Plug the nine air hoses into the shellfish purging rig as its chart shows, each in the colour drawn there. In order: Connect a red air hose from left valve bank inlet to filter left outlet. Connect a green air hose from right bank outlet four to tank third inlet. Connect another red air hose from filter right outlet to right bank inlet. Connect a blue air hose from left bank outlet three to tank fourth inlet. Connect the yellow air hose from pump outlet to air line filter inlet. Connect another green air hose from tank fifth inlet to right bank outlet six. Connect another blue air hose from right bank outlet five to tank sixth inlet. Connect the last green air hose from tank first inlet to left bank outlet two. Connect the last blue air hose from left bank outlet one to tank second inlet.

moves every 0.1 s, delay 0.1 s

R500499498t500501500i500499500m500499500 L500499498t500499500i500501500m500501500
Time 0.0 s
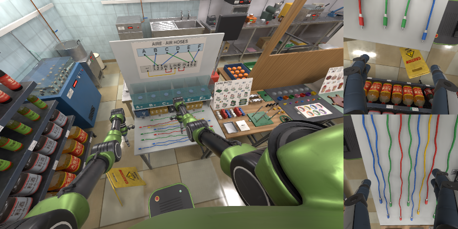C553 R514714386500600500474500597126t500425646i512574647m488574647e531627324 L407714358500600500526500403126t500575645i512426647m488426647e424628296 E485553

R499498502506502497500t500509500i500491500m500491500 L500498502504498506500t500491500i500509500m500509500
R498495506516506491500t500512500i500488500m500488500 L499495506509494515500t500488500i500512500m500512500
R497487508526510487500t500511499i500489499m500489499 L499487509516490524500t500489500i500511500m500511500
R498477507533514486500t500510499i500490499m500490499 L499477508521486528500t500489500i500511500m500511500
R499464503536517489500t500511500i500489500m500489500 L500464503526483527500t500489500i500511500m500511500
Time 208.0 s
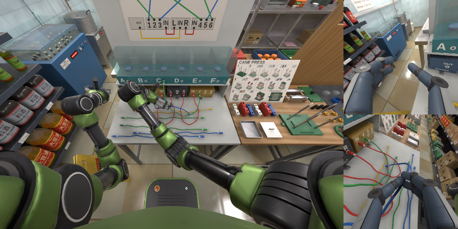C555 R493623360583556497524459412000t500498646i512509647m488510646e505627293 L395606373447535577583540540030t500524645i512477647m488477647e430649276 E500555

R504500499
R502499499
hold
hold
hold
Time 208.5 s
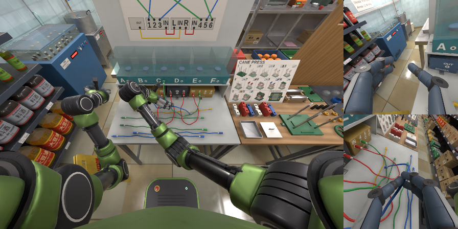C555 R495623360584555495521459411000t500498646i512509647m488510646e506627294 L395606373447535577583539540030t500524645i512477647m488477647e430649276 E500555

hold
hold
hold
R499496500500498498500 L498494495
R496492501500495497500 L495489491
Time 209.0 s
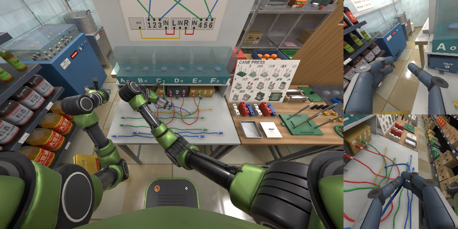C555 R495623360584555495521459411000t500498646i512509647m488510646e506627294 L395606373447535577583540540030t500524645i512477647m488477647e430649276 E500555

R493487503500492495500 L489480484
R491485504500490494500 L484474478
R490483504500489493500 L480469474
R489484503500489493500 L481469474
R487487500500491495500 L485474479
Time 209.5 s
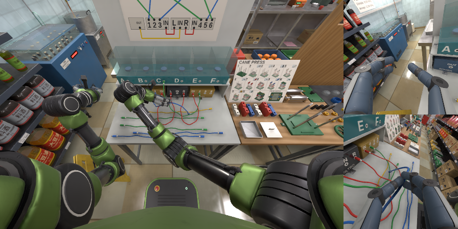C555 R491618362588548506529457414000t500498646i512509647m488510646e503626293 L389597365447535577583539540030t500524645i512477647m488477647e425647279 E500555

R484492496500493496500 L489481484
R482496493500495498500 L494489491
R481499491
R481500490500498500500
R482501490500498500500
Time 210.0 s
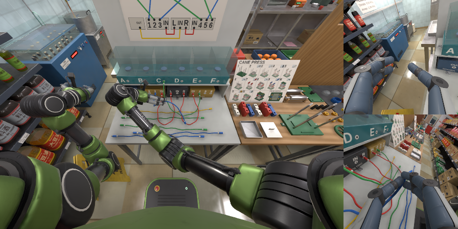C555 R484615361589544513534455417000t500498646i512509647m488510646e500625291 L385591360447535577583539540030t500524645i512477647m488477647e419644283 E500555

R483502490
R485502491
R490500494500499500500
hold
R499499498
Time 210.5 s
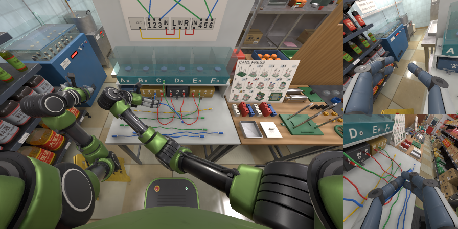C555 R477616357589543515536455418000t500498646i512509647m488510646e496623289 L385591360447535577583539540030t500524645i512477647m488477647e419644283 E500555

hold
hold
hold
hold
hold
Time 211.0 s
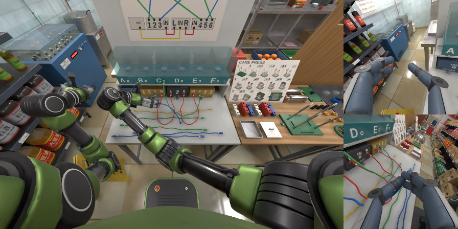C555 R477616357589543515536455418000t500498646i512509647m488510646e496623289 L385591360447535577583539540030t500524645i512477647m488477647e419644283 E500555

hold
hold
hold
L502498498
hold
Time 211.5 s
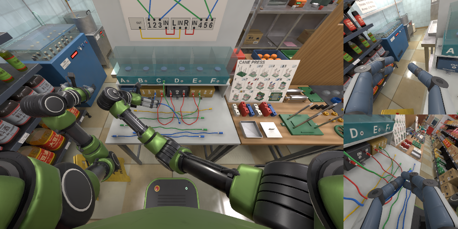C555 R477616357589543515536455418000t500498646i512509647m488510646e496623289 L385591360447535577583539540030t500524645i512477647m488477647e419644283 E500555

hold
hold
hold
hold
hold
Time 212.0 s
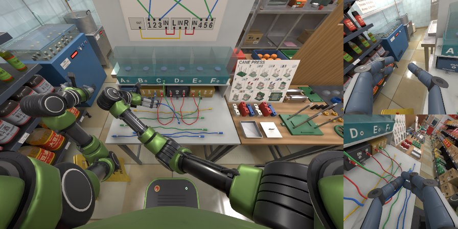C555 R477616357589543515536455418000t500498646i512509647m488510646e496623289 L385591360447535577583540540030t500524645i512477647m488477647e419644283 E500555

hold
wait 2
R500505501500500501500
R498510503500499501500
R496515504500499502500
R494517503500498502500
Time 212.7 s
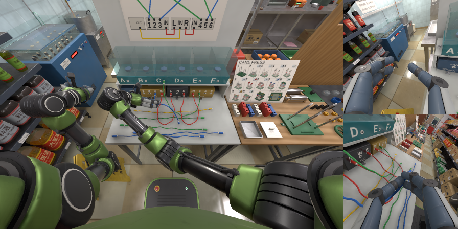C555 R477617358588544515536456418000t500498646i512509647m488510646e496623289 L385591360447535577583539540030t500524645i512477647m488477647e419644283 E500555

R490520502500497503500
R486523500499496503500
R481525499499495504500
R479526498499495504500
R478527497499495505500
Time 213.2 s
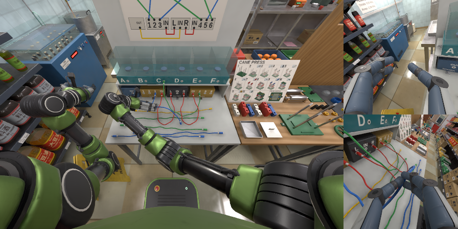C555 R471626359586547519541456420000t500498646i512509647m488510646e496624288 L385591360447535577583540540030t500524645i512477647m488477647e419644283 E500555

R479528497498495505500
R479529496498494506500
R480529497498494506500
R481529497498494507500
R482530497498494507500
